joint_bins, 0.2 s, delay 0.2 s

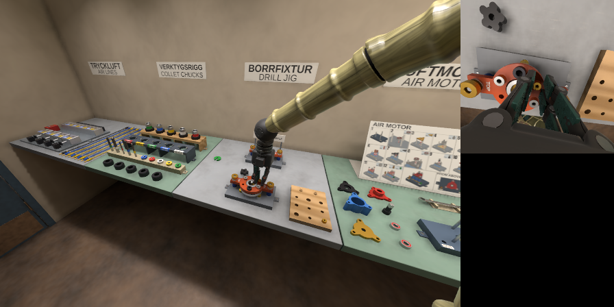R joints 147 19 23 112 -37 -49 68, 677 -161 81, -1 0 -100, -50 -86 1, 19. Torso joints 503. Base. Head -2 31. Camera 140 -4 535, 86 -4 -51, -4 -100 0

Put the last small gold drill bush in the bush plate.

131 129 129 128 130 125 127 39 128 128 128 128 128 128
